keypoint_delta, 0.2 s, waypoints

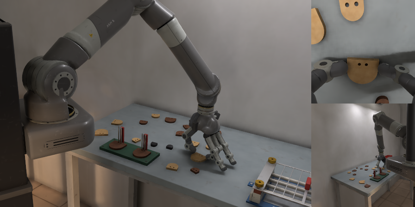R 202 626 1143, 0 100 0, 73 0 -69, 49, tips 0 -37 160, 30 123 159, 0 35 162, -30 120 161. Base. Camera 638, 2 35 94, 100 -5 0

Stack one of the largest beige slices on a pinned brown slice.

R500504500506500495494500506t500504498i500502498m500496498r500504496 B500500500
